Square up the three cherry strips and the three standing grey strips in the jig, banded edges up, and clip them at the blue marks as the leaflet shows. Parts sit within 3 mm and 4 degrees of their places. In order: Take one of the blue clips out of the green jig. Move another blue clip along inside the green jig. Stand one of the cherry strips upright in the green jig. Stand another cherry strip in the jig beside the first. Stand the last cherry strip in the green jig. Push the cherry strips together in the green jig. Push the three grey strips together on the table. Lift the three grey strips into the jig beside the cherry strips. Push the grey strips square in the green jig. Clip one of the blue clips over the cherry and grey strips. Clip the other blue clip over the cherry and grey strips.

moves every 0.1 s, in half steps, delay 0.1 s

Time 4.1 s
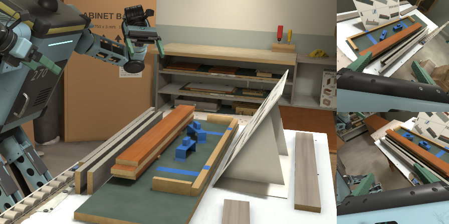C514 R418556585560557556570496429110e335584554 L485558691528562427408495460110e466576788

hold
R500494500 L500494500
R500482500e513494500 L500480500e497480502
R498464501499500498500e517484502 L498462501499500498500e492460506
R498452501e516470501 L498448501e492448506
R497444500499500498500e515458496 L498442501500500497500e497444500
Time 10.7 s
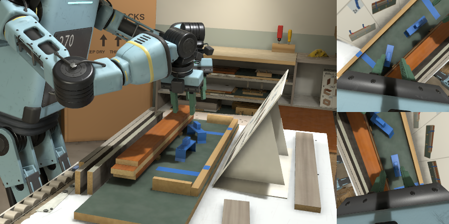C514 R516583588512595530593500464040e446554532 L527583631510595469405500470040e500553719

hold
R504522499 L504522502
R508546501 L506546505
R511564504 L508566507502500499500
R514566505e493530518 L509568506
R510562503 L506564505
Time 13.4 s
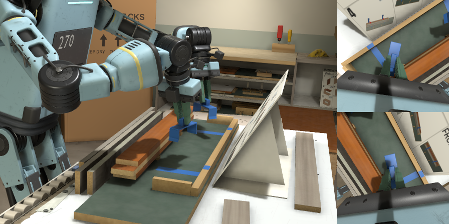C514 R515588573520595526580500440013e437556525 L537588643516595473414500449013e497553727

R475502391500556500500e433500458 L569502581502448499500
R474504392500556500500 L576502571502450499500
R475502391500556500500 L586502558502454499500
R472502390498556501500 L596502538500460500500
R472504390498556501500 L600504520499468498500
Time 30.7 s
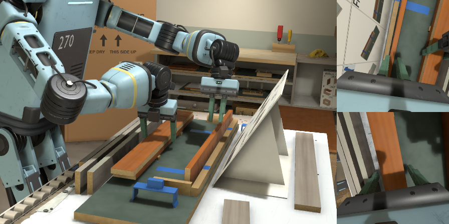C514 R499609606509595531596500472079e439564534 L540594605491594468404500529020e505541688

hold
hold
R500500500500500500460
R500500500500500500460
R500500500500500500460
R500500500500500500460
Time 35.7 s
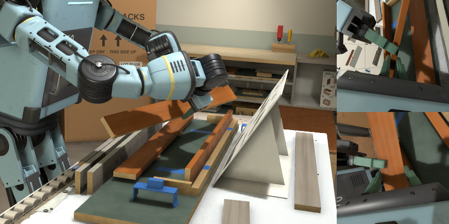C514 R512585607463565567555573460067e458554549 L514583613532569435441568543015e497554725

L500496497497500500500
R504492489 L499496498
R512476473 Le502494503
R513462458496498495500
R503462448492496486500
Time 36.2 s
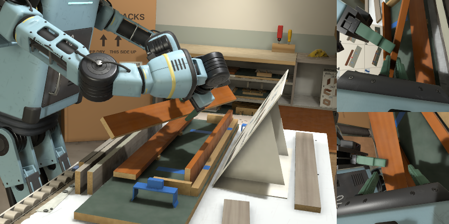C514 R513582604463565567555573460081e458552548 L513583613532569435441568543015e498554725

R490468447489492478500e483470445 L504498499502498503500
R478476454484490475500 L510498497506494511500
R471482459482488473500 L521498494509490516500
R470486460482488473500 L526500495512488523500
R473484460484488472500 L530498493515486526500
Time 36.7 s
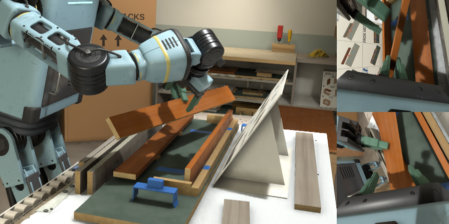C514 R510574591473579556571555457081e453546535 L516583612530574439435562543015e500551722

R474482459483488470500 L530498493515486526500
R471482459481488472528 L528498491515486526500
R473482460482488473500 L528496494515486526500
R474482459482488473500 L528496494515486526500
R474482459482488473500 L528498494515486526500
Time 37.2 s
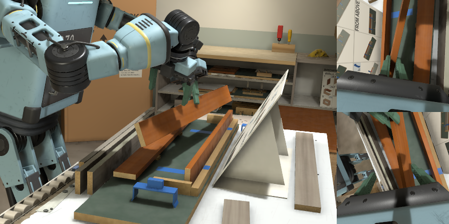C514 R502570580491592539587526458104e443543522 L524583610516588455416536541015e504546711

R473480460484488472500 L527496492514486525500
R473480460484488472500 L527494492514484525500
R474480462482490473500 L525502494514486525500
R475480464484490475500 L522520493511488522500
R479484468486490478500 L516534495508492514500
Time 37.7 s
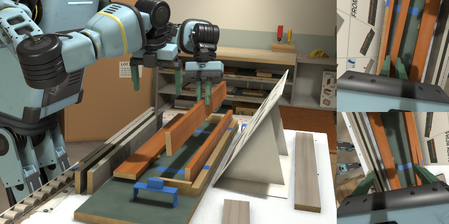C514 R495564570513596523594496466109e431538512 L531583608498595469405508531015e506541697

R485488476490494483500 L507538500505496506500
R492492486493496490500 L503528500
R496496495498498497500 L500512500
hold
hold
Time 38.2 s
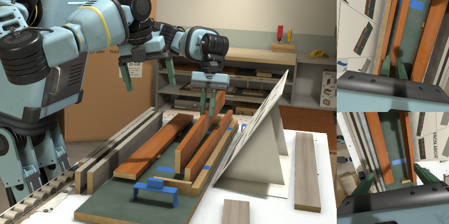C514 R492561564525596516594480473109e424536508 L533591608493596473404501528015e505543692

hold
L500498500498500501500
hold
hold
hold
R502520523502500503475 L500518500
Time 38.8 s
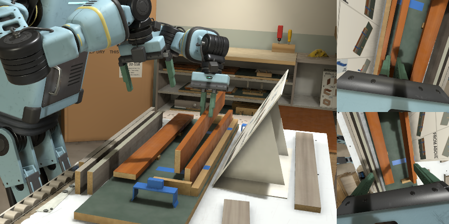C514 R492561564524596516594481472109e424536508 L533591608492596473404500528015e505543692

R506540548506500505500 L500536500
R509556568509500508500 L500540497498500501500
R510560580509500508500 L500528493
R511566584510498510500 L496524491496500501500
R511566584510498510500 L497522492496500501500
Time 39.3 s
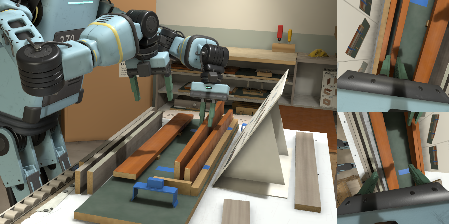C514 R494574580518596522595489472084e431543514 L533600607492596472404500528015e503546691

R511566584510500510500 L500520497494500502500
R511568584510500510500 L499524498494500502500
R512568579508500507500 L499522498496500501500
R513562570505500504500 L497514500497500500500
R511550554504500502500 L497506500
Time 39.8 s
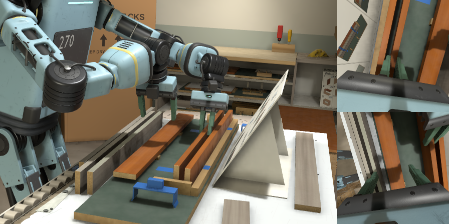C514 R498593602509595530596499472084e441555528 L533606607491594468404500528015e502550692

R509536538
R506518518
R502506506
hold
hold
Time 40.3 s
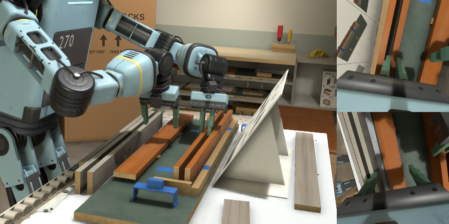C514 R499599609509595531596500472084e444560535 L533606607491594467404501529015e502550692

hold
L500498500500500500500
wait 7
R500516500500500500495 L500500500500500500510
R501532502 L500500500500500500505
R500540503
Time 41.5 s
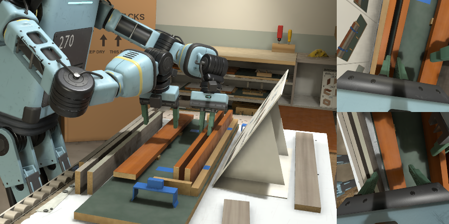C514 R500600609509595531596500472079e444560535 L533606607491594467404501529022e502550692

R501540502499500498500 L500496500
R501536502 L500474500498500501500
R501528502 L500452500
R500522500 L498446501
R500518500 L498454501
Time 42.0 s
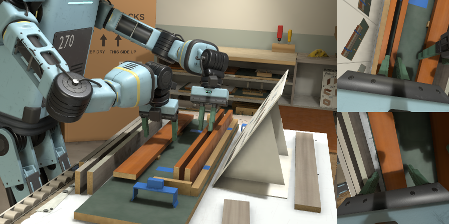C514 R500610610509595531596500472079e442564536 L533601606491594467404501528020e503548693

R500512500 L501472502
hold
hold
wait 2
R500498500500500500460
R500500500500500500460
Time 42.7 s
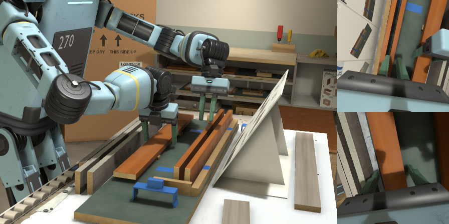C514 R500613610509595531596500472079e441565536 L533594607491594467404501528020e504546694

R500500500500500500460
R500500500500500500460
R500500500500500500490
R500500500500500500490
R500486500500500500490 L499494506501498504525
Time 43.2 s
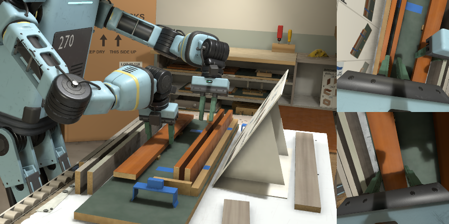C514 R500613610509595531596500472059e441565536 L533594607491594467404501528020e504546694

R500462500 L496484515502494513500
R502436499 L495474526502490523500
R500422500 L493468533503488530500
R504426499501496494500 L492464539504488532500
R510438497500492483500 L492460539504488532500
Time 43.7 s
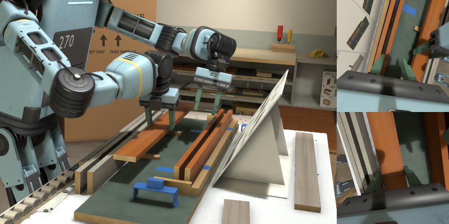C514 R500599610510595530596499472059e444561535 L532588613476591467404482521045e505544696

R516456495498490474500 L492460539505488534500
R519472496498488471500 L492460539505488534500
R521482494499486468500 L493460538503488533500
R522486493497486467500 L493460538503486533500
R521486494496486468500 L492460539505488534500
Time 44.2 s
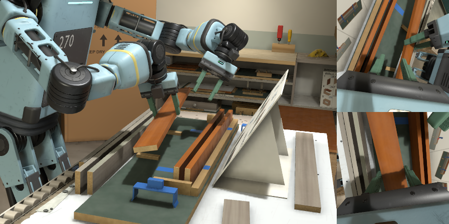C514 R505590608532589531594471485059e442557530 L530576624451580466414450507045e506541701

R520484493496486468500 L493460538505488534500
R521484494497486467500 L489468526505488534500
R519486496499488468500 L482480503504488532500
R518486497497488470500 L475502474502490523500
R518484494497488470500 L473526445501496512500
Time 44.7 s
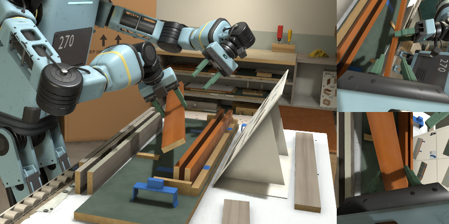C514 R510587607551579533584446497059e438557527 L527569629435566463430429496045e506540702

R514486495498488474500 L475534436
R509488496500492480500 L480528447
R508492497500496487500 L489518468
L496510488
hold
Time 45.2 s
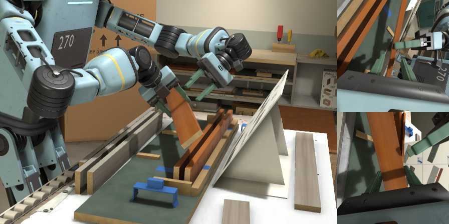C514 R514585606562569537573432505059e434558524 L522576616433565463432427495045e505544692

hold
hold
hold
L484512492
L471526484500500500487
L468530481
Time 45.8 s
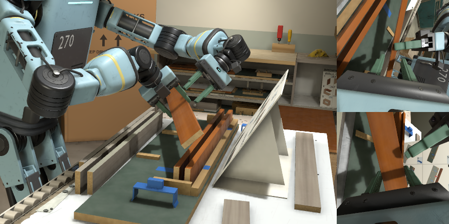C514 R514585606562569536573432505059e434558524 L519578615433565463432427495042e504545692

L474524485
L483516490
hold
hold
L500500500500500500468
hold
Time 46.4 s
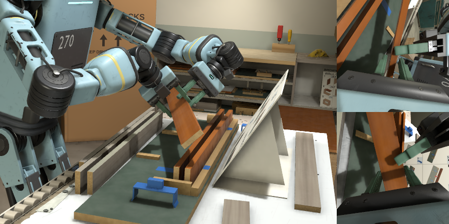C514 R514585606562569536573432505059e434558524 L515582612434565462432427495032e503549693

hold
hold
hold
hold
R498498501500500500522
hold
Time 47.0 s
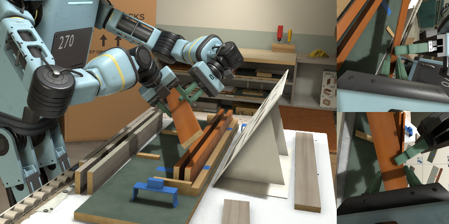C514 R514585606562569536573432505059e434558524 L515582612433565463432427495015e503549693

hold
hold
R491492494
R475474484
R463460468501504504500
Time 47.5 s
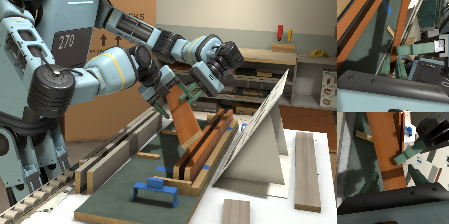C514 R513584606562569536573432505081e434557523 L515583612434565463431427495015e503549693

R458456451500508513500
R461460439498514521500 L502498499499502496500
R468466434498518527500 L506498498498506487500
R473472430498520531500 L509500498499510478500
R475472431498520531500 L513500498498512471500
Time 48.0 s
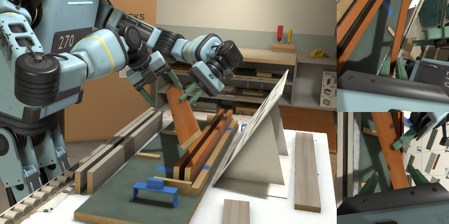C514 R503573592556577530582442497081e428548514 L515583612436568464428431497015e503548693

R474472429498520531500 L516498498499512468500
R473472430497520530500 L516498498497514467500
R474474432497520530528 L516500498497514467500
R475474436497518530500 L515498496497514467500
R479476446499516526500 L518496497499514468500
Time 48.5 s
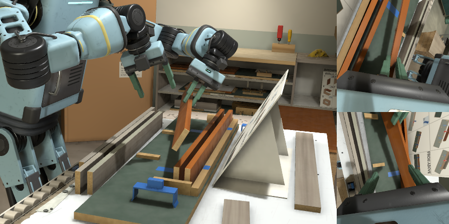C514 R496565573537591521592467481089e424538508 L519583611455584470411455508015e505544694

R484482459499512518500 L518494497499514468500
R491490474498508511500 L516496495497514467500
R496496491 L515498496497514467500
L516504498497512470500
L516516498497512472500
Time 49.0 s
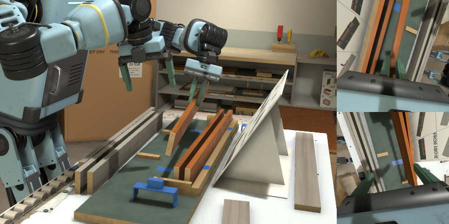C514 R492561564524595517594481472109e423534507 L524583610479594474404485522015e506540696

L510530497497508480500
R500500500 L503540498500504490500
L500532500
L500514500
hold
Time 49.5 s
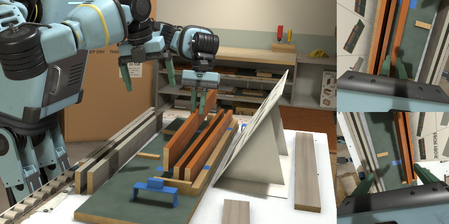C514 R492561564525595517594481472109e423534507 L526591610492596474404500528015e505543697

hold
hold
hold
R501518512499500498460 L499514498
R504538525498500497460 L498530497
R503556538496500495460 L498536497498500501500
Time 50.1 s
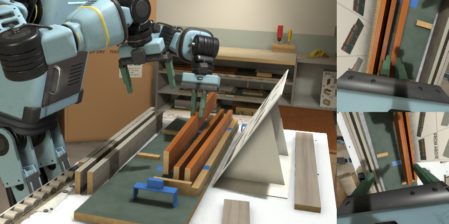C514 R492564566525595516594480473101e423534507 L526594610492596474404500528015e505544697

R504566542497500492460 L499528496
R505572546498500491460 L497522492
R505572546497500492460e514536519 L497514490497500500500
R505572546496500491460 L500514493494500499500
R505572546496502491464 L499520498494500502500
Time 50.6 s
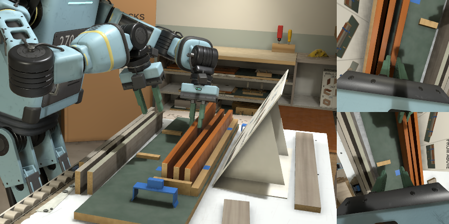C514 R494583577531594513592473473029e427544511 L526601608492596472404500528015e504547695

R504566545497502492500 L499522498494498502500
R503558538498500494500 L499520498496500501500
R503546528498500494500 L500516500497500500500
R502532519499500496500 L500512500498500501500
R500516510
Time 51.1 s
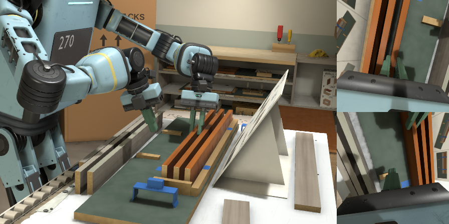C514 R495598587537592510590466473000e430554518 L526606609491594468404500528015e502551697

R501506504
hold
hold
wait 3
R500498497
hold
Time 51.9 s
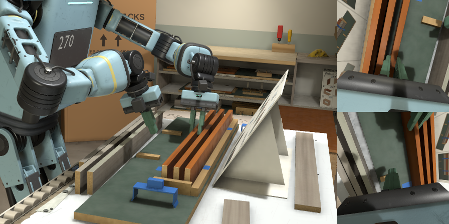C514 R495600588538592510590466474000e430556519 L526606609490594468404500528015e502551697

hold
hold
L500498500
hold
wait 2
L500500500500500500510
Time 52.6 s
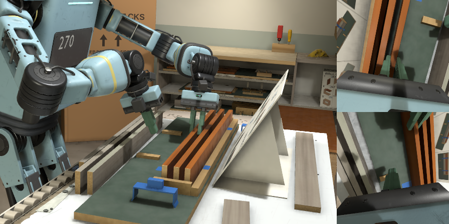C514 R495599588538592510590466474000e430556519 L526606609490594468404500528015e502551697

L500500500500500500505
hold
hold
L500492500
L498468501
